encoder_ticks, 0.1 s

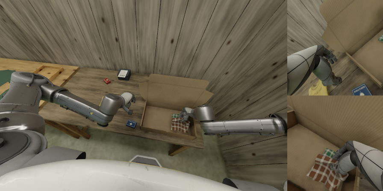R joints 56 66 -105 127 18 -53 109, 463 -220 67, -25 14 -96, 97 -1 -25, 2, tips 17 40 134, 25 59 135, 6 58 135, -12 56 132. L joints 55 61 -98 144 3 -79 100, 458 147 184, 8 -2 -100, -98 19 -9, 57, tips 13 -15 134, 25 -87 136, 7 -87 135, -12 -88 131. Torso joints 838. Base. Head 9 52. Camera 130 11 730, 61 9 -79, 15 -99 0
2688,2800,848,3491,2251,1450,3287,2,17,40,134,25,59,135,6,58,135,-12,56,132,2674,2744,937,3686,2082,1147,3189,57,13,-15,134,25,-87,136,7,-87,135,-12,-88,131,838,0,0,2048,2146,2635

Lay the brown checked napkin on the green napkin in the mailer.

2707,2783,845,3456,2305,1473,3262,0,19,60,127,23,49,132,7,54,133,-11,54,132,2674,2744,937,3686,2082,1147,3189,57,13,-14,134,25,-87,136,7,-88,135,-12,-88,131,838,0,0,2048,2146,2635
